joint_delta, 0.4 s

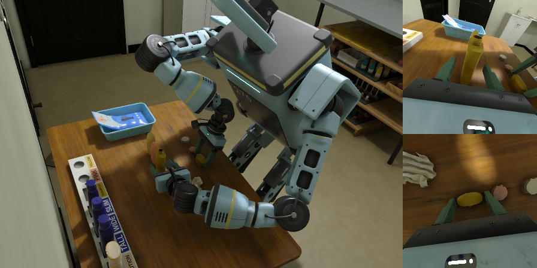R joints 133 -4 -124 133 61 -75 150, 302 -21 729, 34 -4 -94, -11 -99 0, 67. L joints 70 27 -55 90 116 -55 104, 470 -28 762, -16 -96 -24, -99 17 0, 64. Torso joints 321. Base. Camera 899 719 1598, -48 -61 -62, -82 57 7

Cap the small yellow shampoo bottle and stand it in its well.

R481501493493486492501479 L503483490497488513508456 T501 B500500500
